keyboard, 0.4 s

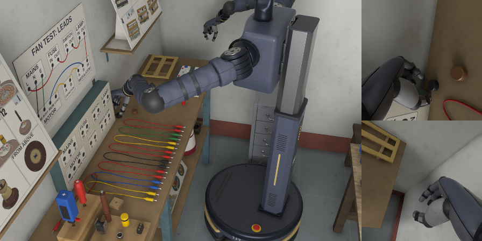R 133 1035 2028, 0 100 0, -86 -1 51, 12, tips 15 28 125, 15 66 125, 6 44 74, -10 40 66, -21 39 60. L -332 1106 1472, -34 91 -22, 55 0 -84, 25, tips 15 -19 125, 15 -74 125, 6 -44 74, -9 -40 66, -21 -39 60. Base. Camera 1947, -2 63 78, 100 3 0

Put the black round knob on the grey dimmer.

L> f15 s1 x1
